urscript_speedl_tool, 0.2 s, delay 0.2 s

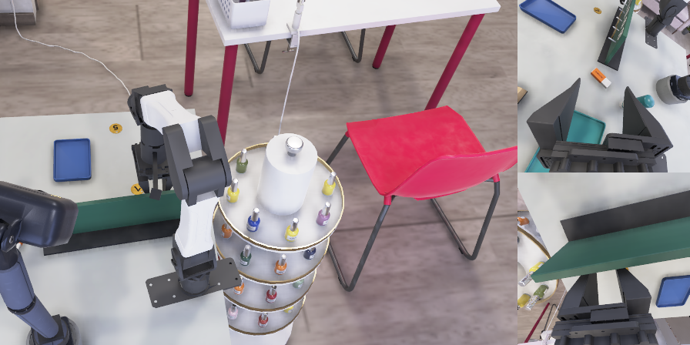R -76 1182 795, 0 99 -11, -97 -3 -25, 31. L -431 1145 688, 79 56 24, 40 -18 -90, 75. Camera 2046, 10 80 60, 99 -13 0

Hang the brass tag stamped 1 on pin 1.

speedl(in_tool([0.015, -0.001, 0.003, 0.00, 0.00, 0.00]), a=5) # right
rq_move(161) # right
speedl(in_tool([0.000, 0.000, 0.000, 0.00, 0.00, 0.00]), a=5) # left
rq_move(0) # left
